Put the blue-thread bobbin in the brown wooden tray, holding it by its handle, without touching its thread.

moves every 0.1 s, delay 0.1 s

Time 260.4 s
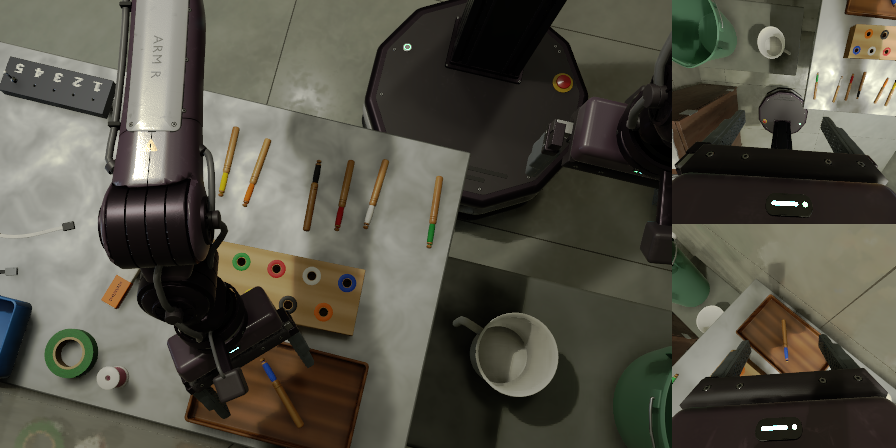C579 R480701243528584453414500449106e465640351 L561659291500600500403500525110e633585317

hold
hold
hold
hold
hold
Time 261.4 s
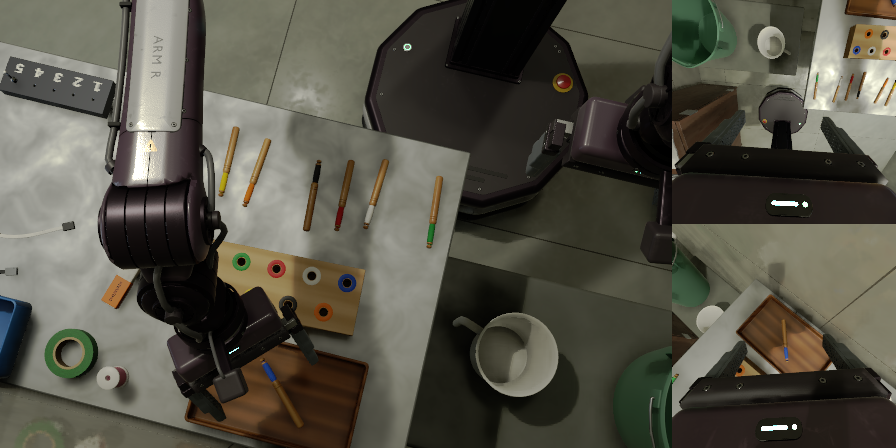C579 R480701243528584453414500449110e465640350 L561659291500600500403500525110e633585317

hold
hold
hold
hold
hold
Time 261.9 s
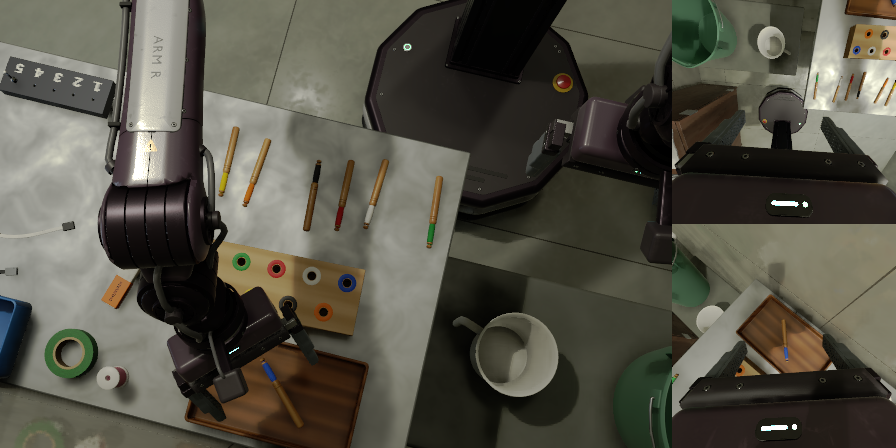C579 R480701243528584453414500449110e465640350 L561659291500600500403500525110e633585317

done
